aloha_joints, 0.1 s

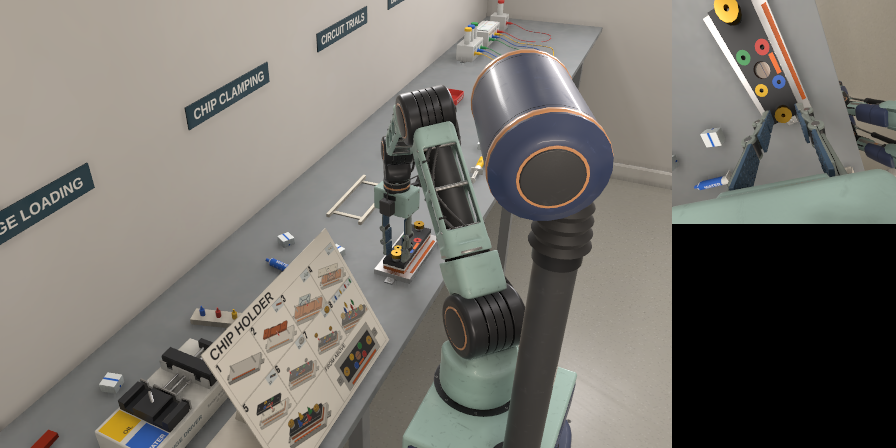R joints 42 40 -12 93 9 49 43, 372 -412 74, -1 0 -100, -99 17 1, 41. Torso joints 389. Base. Camera -165 788 1011, 43 -72 -55, -87 -49 -4
[0.730, 0.692, -0.201, 1.617, 0.161, 0.855, 0.751, 0.30, 0.389, 0.000, 0.000, 0.000]

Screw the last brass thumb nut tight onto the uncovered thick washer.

[0.809, 0.685, -0.091, 1.617, 0.065, 0.845, 0.341, 0.30, 0.389, 0.000, 0.000, 0.000]
